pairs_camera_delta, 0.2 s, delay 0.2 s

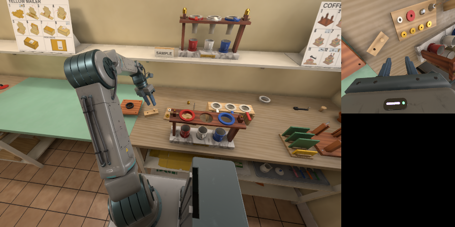R -120 -63 792, 31 76 57, 83 7 -55, 38. Base. Head -83 46. Camera 1533, 0 -70 -72

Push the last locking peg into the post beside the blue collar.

position x=-8 y=-9 z=+22 rotation rx=+12.8 ry=+5.7 rz=+10.7 | base forward=+0 left=+0 turn_left=+0.0
